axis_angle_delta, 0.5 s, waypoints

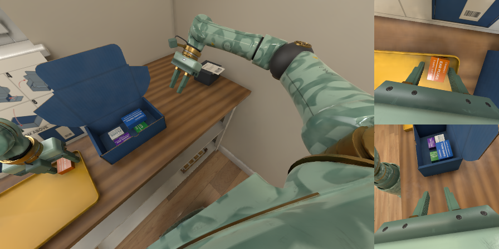R 580 -208 925, -13 59 -80, 97 23 1, 37. L 519 257 817, 11 1 -99, 8 -100 0, 58. Base. Camera 185 -36 1242, 52 -30 -80, -49 -87 0

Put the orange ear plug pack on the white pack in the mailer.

right position: 0.0 0.0 0.0; rotation: -0.25 0.69 -0.68 0.7; gripper: 3.8
left position: 0.0 0.0 0.0; rotation: -0.17 -0.91 0.37 0.1; gripper: 3.4
base: 0.0 0.0 0.0
